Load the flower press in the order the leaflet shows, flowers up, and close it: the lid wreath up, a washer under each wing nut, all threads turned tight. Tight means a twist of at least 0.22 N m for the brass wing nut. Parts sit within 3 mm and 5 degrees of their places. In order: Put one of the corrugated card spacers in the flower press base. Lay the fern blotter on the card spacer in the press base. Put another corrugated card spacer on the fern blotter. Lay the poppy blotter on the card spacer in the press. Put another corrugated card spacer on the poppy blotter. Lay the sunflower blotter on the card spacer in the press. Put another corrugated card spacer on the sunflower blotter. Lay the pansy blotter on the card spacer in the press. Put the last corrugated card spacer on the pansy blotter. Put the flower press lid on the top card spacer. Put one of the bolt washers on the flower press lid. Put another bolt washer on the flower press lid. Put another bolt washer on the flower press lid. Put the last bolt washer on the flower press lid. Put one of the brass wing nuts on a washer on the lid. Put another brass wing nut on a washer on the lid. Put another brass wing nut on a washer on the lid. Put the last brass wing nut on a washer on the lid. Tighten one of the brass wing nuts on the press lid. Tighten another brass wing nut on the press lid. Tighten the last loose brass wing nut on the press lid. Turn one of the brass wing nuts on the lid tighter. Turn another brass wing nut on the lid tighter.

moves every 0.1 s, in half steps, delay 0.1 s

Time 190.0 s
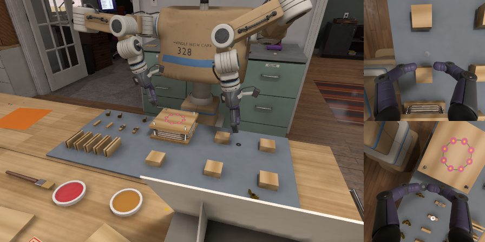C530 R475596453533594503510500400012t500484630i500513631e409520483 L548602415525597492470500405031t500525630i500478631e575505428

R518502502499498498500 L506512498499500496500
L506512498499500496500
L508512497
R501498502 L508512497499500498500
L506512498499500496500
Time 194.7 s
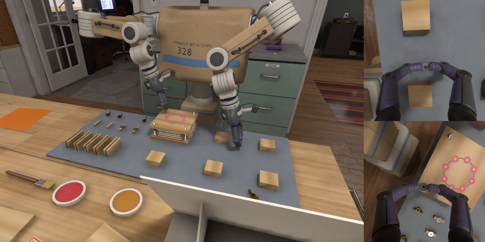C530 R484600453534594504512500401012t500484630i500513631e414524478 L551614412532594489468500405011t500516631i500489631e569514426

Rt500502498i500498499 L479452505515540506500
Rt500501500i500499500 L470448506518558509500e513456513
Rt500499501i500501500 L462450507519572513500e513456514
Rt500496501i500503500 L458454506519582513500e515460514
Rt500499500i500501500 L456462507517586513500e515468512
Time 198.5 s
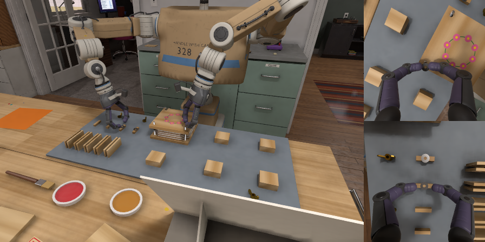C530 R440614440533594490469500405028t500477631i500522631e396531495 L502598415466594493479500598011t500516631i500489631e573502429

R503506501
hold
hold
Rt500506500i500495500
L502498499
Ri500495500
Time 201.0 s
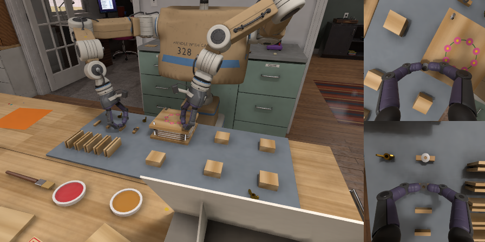C530 R440614440533594489469500405012t500484630i500513631e396531495 L500600415466594493479500598010t500515630i500488632e571504429

R506472500 L503504501
R515460495 L503504501
R530444488500498500500
R548438480502496499500 Lt500498499i500504498
R562442472502494499500 Lt500499500i500501500
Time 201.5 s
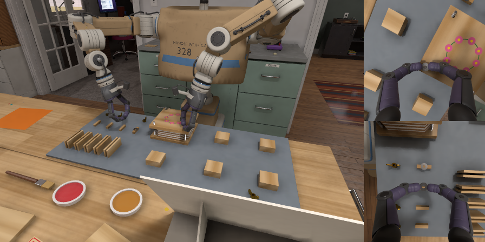C530 R444604438533594489470500405012t500484630i500513631e397527494 L500601415466594493479500598010t500515630i500488632e571505429

R577452465500492500500 L503498501t500502500i500498500
R585468463500492500500e559478442 Lt500505500i500495500
R583484464500492500500 L503496501t500502500i500498500
R574498469 L503492501t500511500i500487499
R557504476498496501500 L504484499t500512500i500485499
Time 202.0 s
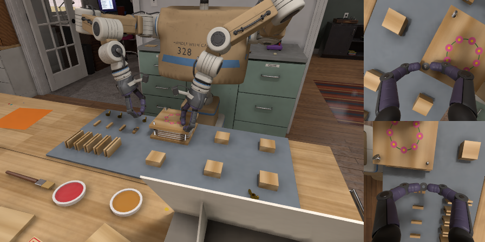C530 R464596429534594493477501403012t500484630i500513631e411521481 L500601415466594493479500598017t500519630i500485632e571505429

R536504488 L510472492500498500500
R520502495 L521468476498494501500i500492499
L536472456499490503500
L550482435497488503500
R501498502 L563492417497484505500
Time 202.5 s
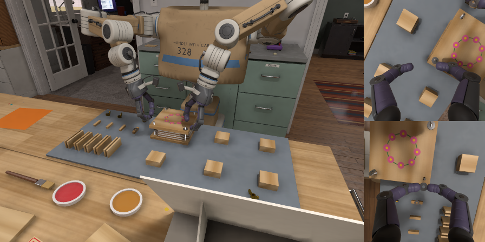C530 R471597426533594492478500403012t500484630i500513631e418522476 L506595408466593490474501597044t500531630i500471631e576501429

L568498409496482506500
L570502409496482506500
L570502409496482506500
L572504406496482508500
L568502409496482508500
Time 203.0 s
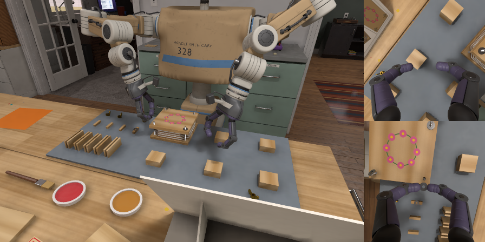C530 R471597426533594492478500403012t500484630i500513631e417522476 L523596383463591482459501591044t500531630i500470631e590505426

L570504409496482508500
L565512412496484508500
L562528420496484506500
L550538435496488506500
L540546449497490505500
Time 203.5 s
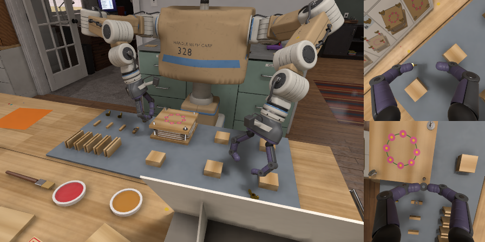C530 R471597426533594492478500403012t500484630i500513631e417522476 L541601359460588474446500584044t500531630i500470631e597514423

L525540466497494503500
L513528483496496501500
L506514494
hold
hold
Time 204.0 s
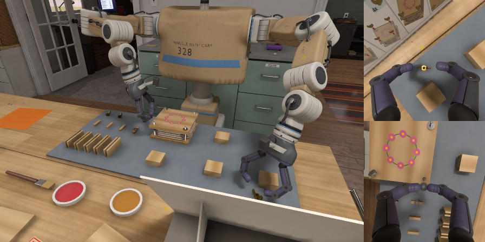C530 R471597426533594492478500403012t500484630i500513631e417522476 L546609352459587472443500582044t500531630i500470631e596524421

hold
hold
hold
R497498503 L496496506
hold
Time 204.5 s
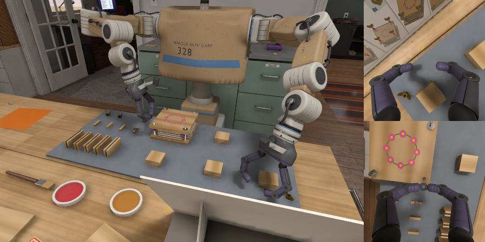C530 R471597426533594492478500403012t500484630i500513631e417522476 L546609352460587471443500582044t500531630i500470631e597524421

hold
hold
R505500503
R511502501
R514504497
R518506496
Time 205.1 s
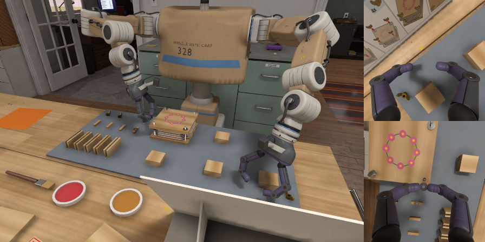C530 R471598425533594492478500403012t500484630i500513631e418523476 L545609352460587471443500582044t500531630i500470631e596524421

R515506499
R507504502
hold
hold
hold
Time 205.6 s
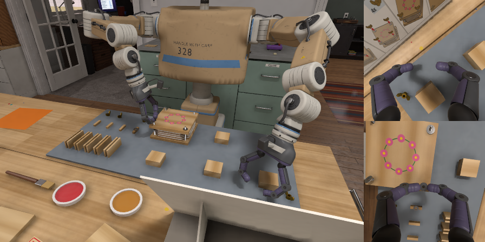C530 R474600425533594492478500403012t500484630i500513631e420524474 L545609352460587471443500582044t500531630i500470631e596524421

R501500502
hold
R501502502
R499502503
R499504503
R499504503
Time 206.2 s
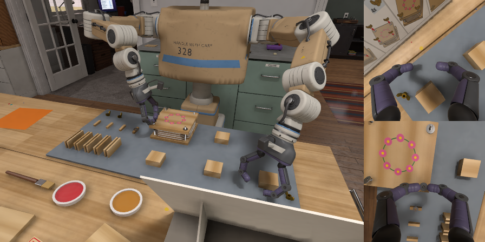C530 R474600424533594492478500403012t500484630i500513631e420524474 L545609352459587471443500582044t500531630i500470631e596524421

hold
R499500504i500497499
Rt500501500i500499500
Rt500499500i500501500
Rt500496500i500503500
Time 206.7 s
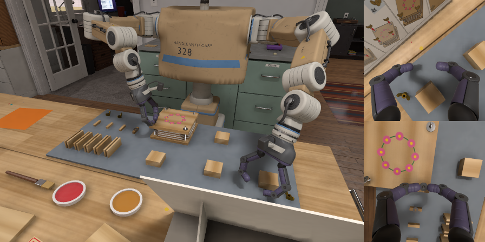C530 R474602424533594492478500403012t500484630i500513631e420525474 L545609352459587471443500582044t500531630i500470631e596524421

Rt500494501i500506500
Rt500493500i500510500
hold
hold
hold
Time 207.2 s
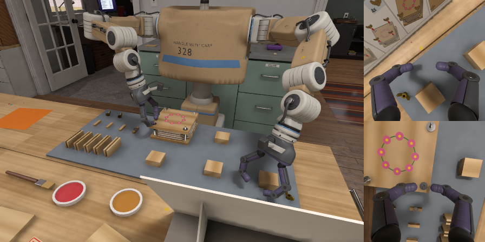C530 R474601425533594492478500403027t500477631i500521631e420525474 L545609352459587471443500582044t500531630i500470631e596524421

hold
hold
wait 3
R501484504t500501500i500499500 L505494503502488499500t500493500i500505500
R503470508498494501500 L511490502505476496500
R509464520496474506500 L520488504508456493500i500505500
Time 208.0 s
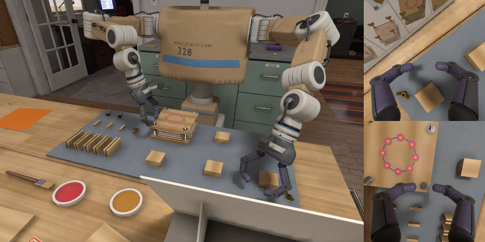C530 R474601425533594492478500403030t500476630i500523631e420525474 L546609352461587471440500580042t500529631i500471631e596523421

R518468534494452513500e525456494 L528486503510438492500t500497500i500505500
R527480550491428518500 L535484503506424494500i500504500e489500499
R536494562491410518500 L539482504502418493500t500503500i500501500e480504498
R538502567493400517500 L543486502498414494500t500500499i500504499
R538502567497398516500 L543490502494418496500t500498499i500501500
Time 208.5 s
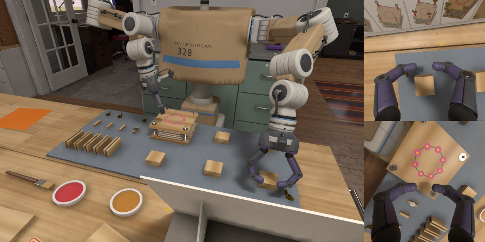C530 R481595436523597502537493407029t500477630i500522631e426515473 L555605352488591459404500528030t500524631i500478631e595521422

R535504566500402513500 L547504503491430499500t500498499i500503499
R534506562503408508500 L549512502487444500500t500498500i500500501
R526512550506426504500 L547518501489460499500i500503499
R518516534505450503500 L536520500493476498500t500501500i500500501
R506516519503472501500 L522512501497488499500t500499500i500499500
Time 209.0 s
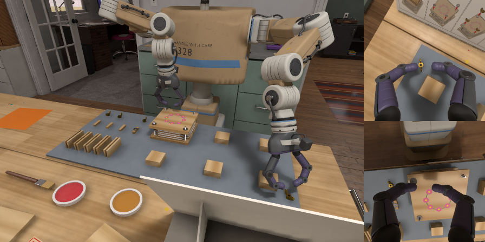C530 R489598451507599515592499461029t500477630i500522631e440510469 L568608351511587452403500476025t500522630i500480630e593523421

R499510509 L508502504
R492504503 L499498504i500499500
R489502499
R489500499
R489500499
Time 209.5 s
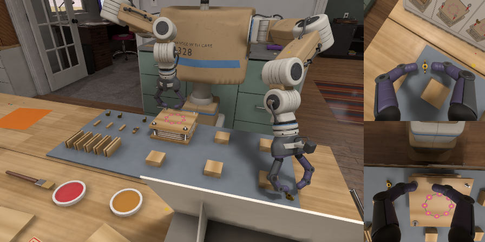C530 R488600452505598516595500469029t500477630i500522631e441511469 L570610351513587452404500473026t500521630i500479631e594525421

R490496501
R492492503
R494480502
R496474501e502480506
R494480500500508500500
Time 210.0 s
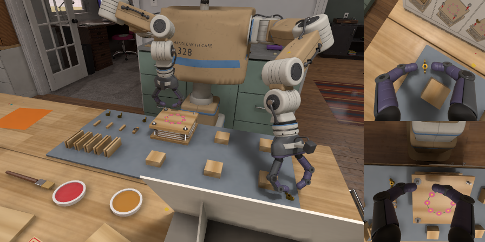C530 R486599452506598516595500469029t500477630i500522631e440510469 L570610351513587452404500473026t500521630i500479631e594525421

R489490498499518498500
R474498492497538497500
R462502488494558494500
R452504483495578491500
R444504477497590486500
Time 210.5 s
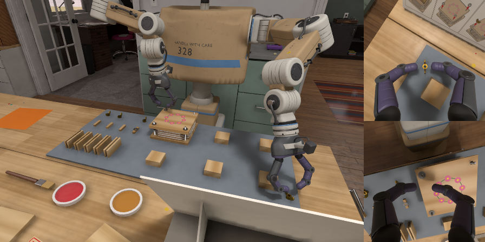C530 R480597449513599510579496439029t500477630i500522631e431510472 L570610351513587452404500473026t500521630i500479631e594525421

R441506476501594483500e411532543
R441506476504594480500
R441510476507590478500
R441518476509582478500
R444530477510568480500
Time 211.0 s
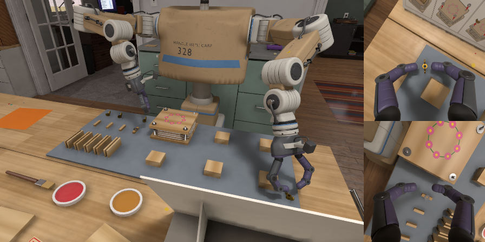C530 R465600441532595495506492400029t500477630i500522631e409520483 L570610351513587452404500473026t500521630i500479631e594525421

R446540478509554482500
R458538481504534488500
R470532487502520493500
R485518494501510497500
R495506497
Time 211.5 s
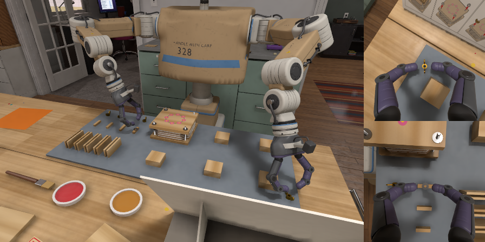C530 R455608436540591487470500404029t500477630i500522631e400530491 L570610351513587452404500473026t500521630i500479631e594525421

hold
hold
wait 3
L503498503
hold
hold
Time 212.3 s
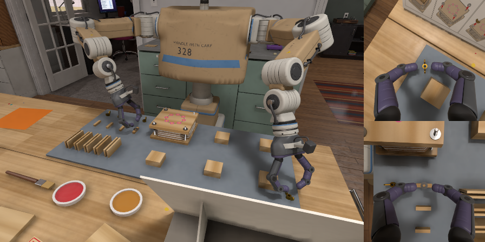C530 R454609435540591487469500405029t500477630i500522631e400531491 L570610351513587452404500473026t500521630i500479631e594525421

hold
R503504503
R503510503
R501518502
R501522502 L501496502
R501520502499500498500
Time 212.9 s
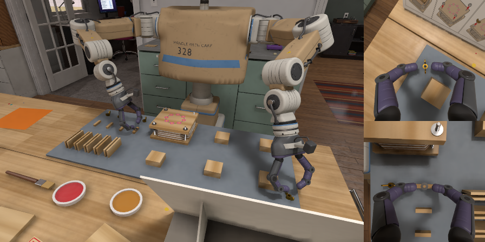C530 R454613435540591487469500405029t500477630i500522631e400533490 L570610351513587452404500473026t500521630i500479631e594525421

R501514502e504504494
R501506502
hold
hold
Rt500504500i500495500
hold
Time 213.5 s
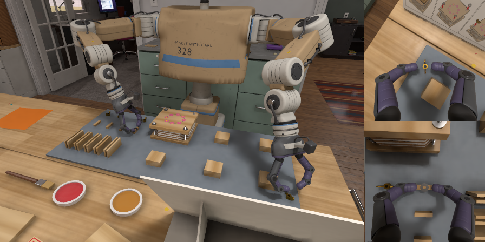C530 R454615435541590487469500405028t500477630i500522631e400534490 L570610351513587452404500473026t500521630i500479631e594525421

Rt500504500i500495500
Rt500503500i500495500
Rt500503500i500495500
Ri500495500
Rt500503500i500495500
